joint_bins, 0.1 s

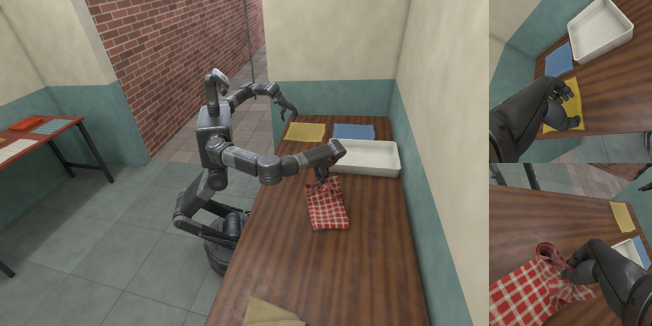R joints 104 51 -103 75 122 -85 -88, 504 -308 128, 7 -20 -98, -33 92 -21, 0, tips 20 36 126, 22 51 126, 3 46 125, -12 44 119, -27 49 109. L joints 92 61 -70 125 71 -89 55, 439 229 203, -8 4 -100, -99 9 8, 43, tips 15 -18 124, 21 -76 126, 4 -76 126, -13 -76 122, -28 -78 109. Torso joints 250. Base. Camera 214 -1276 986, -5 81 -58, 99 -3 -13

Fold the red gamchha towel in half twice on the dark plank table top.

127 126 128 128 128 128 126 0 128 128 128 128 128 128 128 128 128 128 128 128 128 128 128 128 128 128 128 128 128 128 114 128 128 128 128 128 128 128 128 128 128 128 128 128 128 128 128 128 128 128
